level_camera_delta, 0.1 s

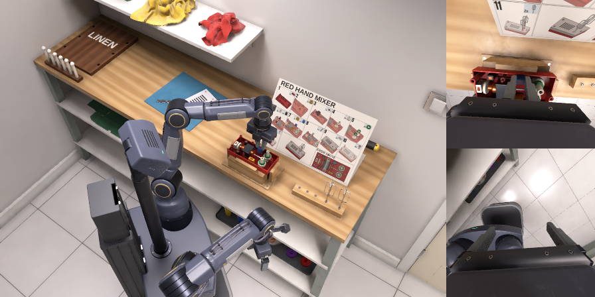R 89 1417 652, 0 100 0, 29 0 -96, 110. L 121 1369 1090, 1 100 0, 81 0 -58, 17. Base. Camera 1484, -2 79 62, 100 2 0

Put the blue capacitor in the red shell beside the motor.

R500500500 L499501500500500500494 B500500500
